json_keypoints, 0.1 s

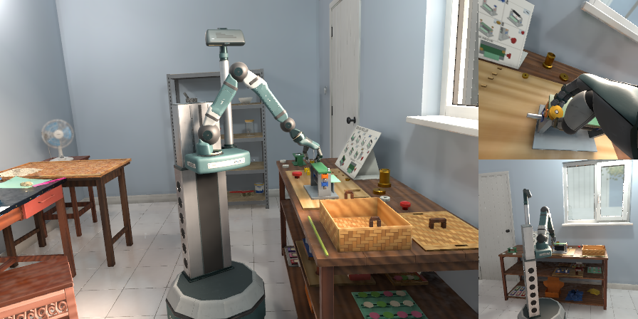R 305 471 162, -18 21 -96, 78 63 -1, 18, tips 2 26 122, 23 57 123, 7 61 122. Base. Camera 1685 -710 543, -86 47 -20, 48 87 -5
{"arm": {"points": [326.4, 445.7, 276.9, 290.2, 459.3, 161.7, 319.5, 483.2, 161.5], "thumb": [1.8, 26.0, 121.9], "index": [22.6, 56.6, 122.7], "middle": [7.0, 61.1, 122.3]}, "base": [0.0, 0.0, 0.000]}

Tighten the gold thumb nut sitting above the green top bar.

{"arm": {"points": [326.5, 442.4, 276.8, 296.3, 460.4, 161.5, 314.3, 475.2, 161.4], "thumb": [7.7, 36.9, 119.9], "index": [22.1, 53.6, 121.7], "middle": [6.5, 57.1, 120.8]}}
